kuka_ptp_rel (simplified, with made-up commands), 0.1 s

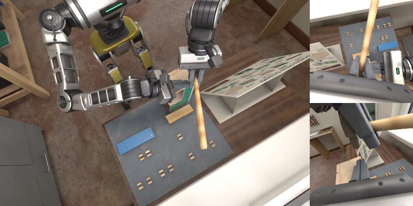R joints 60 25 -51 97 -96 53 -20, 506 58 269, 25 88 -41, 96 -27 0, 1. L joints 99 24 -72 82 -95 91 26, 544 58 332, 33 -22 -92, -54 -84 1, 12. Torso joints 389. Base. Camera 686 -160 806, -32 15 -94, 56 83 -6

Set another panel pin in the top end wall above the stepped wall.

R: PTP_REL {A1 -0.03, A2 -0.05, A3 -0.06, A4 -0.04, A5 -0.05, A6 -0.06, A7 -0.01}
R: GRIP(0.0)
L: PTP_REL {A1 0.02, A2 -0.01, A3 0.01, A4 -0.07, A5 0.01, A6 0.02, A7 -0.05}
L: GRIP(0.0)
